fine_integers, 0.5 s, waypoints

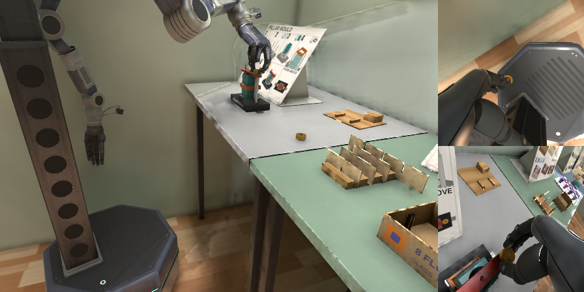R 525 -229 942, 0 0 -100, 18 -98 0, 21, tips 16 29 124, 24 64 125, 6 65 125, -10 43 56, -22 42 51. L 42 153 564, -16 -71 -69, 2 -70 72, 96, tips 15 12 123, 21 -106 124, 4 -106 125, -13 -107 122, -28 -104 102. Base. Camera -106 -953 1109, 50 75 -43, 84 -55 1
52510,-22913,94157,31260,2772,60,2061,1577,2896,12438,2376,6405,12543,619,6510,12514,-1018,4293,5602,-2199,4151,5067,4221,15296,56394,23348,-562,-1948,9600,1503,1200,12308,2110,-10567,12423,401,-10621,12529,-1256,-10691,12154,-2816,-10437,10222,0,0,0

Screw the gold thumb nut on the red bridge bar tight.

52394,-22969,94074,30141,8754,24,3170,1565,2280,12452,2398,7090,12560,621,7144,12534,-1024,4305,5751,-2140,4107,5100,4229,15326,56390,23366,-605,-1956,9600,1501,1198,12309,2112,-10566,12424,401,-10619,12530,-1257,-10691,12154,-2817,-10436,10223,3,-20,-1
